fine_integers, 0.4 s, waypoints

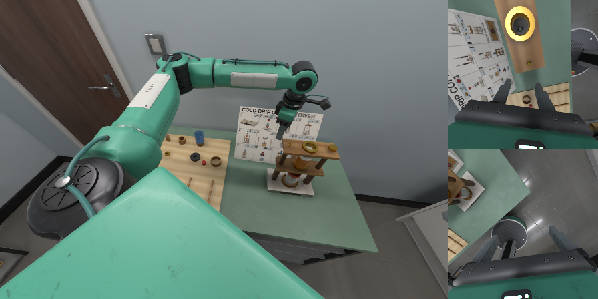R 487 -312 1148, 0 0 -100, 0 -100 0, 110. L 600 146 1069, 1 -1 -100, -100 -10 -1, 52. Base. Head 38 49. Camera 117 48 1476, 51 41 -76, 62 -78 0
48654,-31218,114820,-31393,4,35,11000,60010,14610,106935,23250,-21084,218,5224,0,0,0,6682,8541

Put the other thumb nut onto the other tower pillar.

48652,-31179,114826,-31407,4,21,11000,54744,26962,100848,24210,-19936,48,5224,-9,6,-1,6676,8540
